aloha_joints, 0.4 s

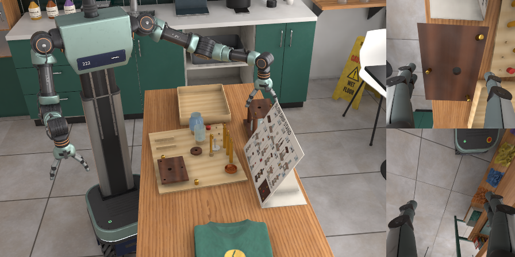R joints 10 8 104 9 -114 -88, 457 -274 117, 0 0 -100, 0 100 0, 126, tips 0 -75 146, 12 74 147, -12 74 147. L joints 27 58 50 49 -92 36, 427 704 174, 0 0 -100, -35 -94 0, 126, tips 0 75 146, 12 -74 147, -12 -74 147. Torso joints 809. Base. Camera 1953 -313 1230, -77 32 -55, 41 91 -4
[0.463, 1.011, 0.866, 0.860, -1.599, 0.636, 1.00, 0.000, 0.075, 0.146, 0.012, -0.074, 0.147, -0.012, -0.074, 0.147, 0.175, 0.138, 1.814, 0.149, -1.987, -1.534, 1.00, 0.000, -0.075, 0.146, 0.012, 0.074, 0.147, -0.012, 0.074, 0.147, 0.809, 0.000, 0.000, 0.000]

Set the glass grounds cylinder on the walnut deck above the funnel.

[0.361, 1.052, 0.993, 0.951, -1.608, 0.709, 0.97, 0.000, 0.067, 0.146, 0.012, -0.066, 0.147, -0.012, -0.066, 0.147, 0.174, 0.139, 1.816, 0.151, -1.987, -1.534, 1.00, 0.000, -0.075, 0.146, 0.012, 0.074, 0.147, -0.012, 0.074, 0.147, 0.809, 0.000, 0.000, 0.000]
